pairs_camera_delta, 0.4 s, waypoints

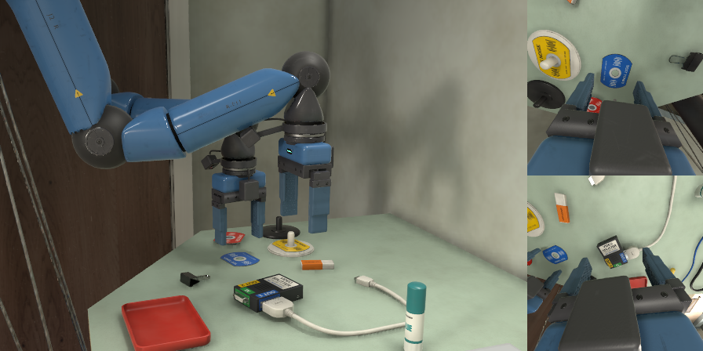R 63 65 949, -1 98 21, 39 20 -90, 94. L -48 115 1150, -1 98 21, -83 11 -55, 73. Camera 405, 0 -98 -21

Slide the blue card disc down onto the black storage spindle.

R: position x=+0 y=+3 z=+1 rotation rx=+0.0 ry=+0.0 rz=-0.1 | L: position x=+0 y=+4 z=+1
